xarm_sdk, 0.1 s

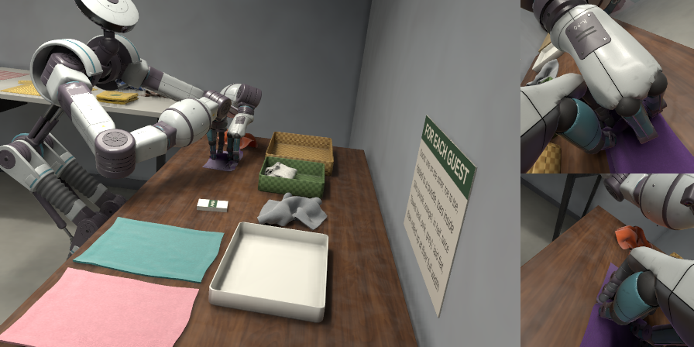R 617 -31 821, 0 -1 -100, 0 100 -1, 2, tips 21 45 154, 30 66 156, 6 69 155. L 696 -34 822, 0 1 -100, 0 100 1, 9, tips 21 -40 154, 30 -70 155, 6 -70 155. Base. Camera 1015 -1831 1402, -11 94 -33, 98 15 9
right.set_servo_cartesian([617.4, -31.0, 821.2, -179.5, 0.2, -180.0])
right.set_gripper_position(17)
right.move_thumb(21.0, 44.5, 154.1)
right.move_index(29.9, 65.7, 155.6)
right.move_middle(5.8, 68.7, 154.7)
left.set_servo_cartesian([695.8, -34.0, 821.8, 179.5, 0.0, -180.0])
left.set_gripper_position(68)
left.move_thumb(20.8, -40.1, 154.4)
left.move_index(30.1, -70.0, 155.4)
left.move_middle(6.1, -69.9, 154.9)
base.move(0.0, 0.0, 0.0)

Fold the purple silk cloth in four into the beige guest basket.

right.set_servo_cartesian([617.6, -31.9, 817.1, -179.4, 0.1, -179.9])
right.set_gripper_position(4)
right.move_thumb(21.0, 52.5, 153.1)
right.move_index(29.9, 60.0, 154.2)
right.move_middle(5.8, 63.7, 154.7)
left.set_servo_cartesian([696.4, -34.3, 817.9, 179.6, -0.2, -180.0])
left.set_gripper_position(0)
left.move_thumb(20.9, -42.2, 153.2)
left.move_index(30.1, -63.0, 154.4)
left.move_middle(6.0, -63.9, 154.9)
base.move(0.0, -0.1, 0.0)
